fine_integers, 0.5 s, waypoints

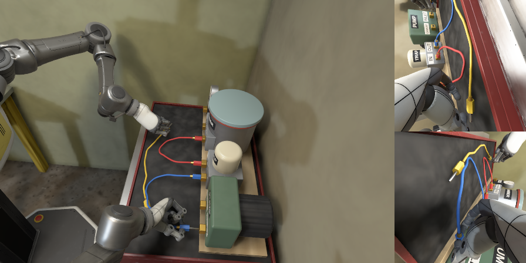R 675 -245 43, 75 -28 -59, 19 96 -21, 3, tips 17 37 122, 20 63 122, 7 49 67, -11 47 60. L 635 190 32, 62 47 -62, -55 83 8, 16, tips 16 -28 122, 18 -73 123, 7 -47 80, -11 -43 71. Base. Camera 602 -544 759, 16 68 -71, 99 -13 10
67459,-24481,4278,989,22268,-3406,330,1736,3656,12227,1968,6287,12218,708,4924,6728,-1101,4705,6018,63463,19007,3211,-6087,21894,4058,1565,1600,-2829,12233,1784,-7290,12328,707,-4738,7995,-1088,-4300,7083,0,0,0

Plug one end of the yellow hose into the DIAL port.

69163,-24771,4285,992,22258,-3407,0,1286,5350,11563,2227,4774,11444,715,4909,6650,-1100,4702,6028,63434,19016,3229,-6087,21895,4056,1567,1613,-2819,12236,1774,-7274,12286,707,-4753,7952,-1090,-4296,7088,8,1,1
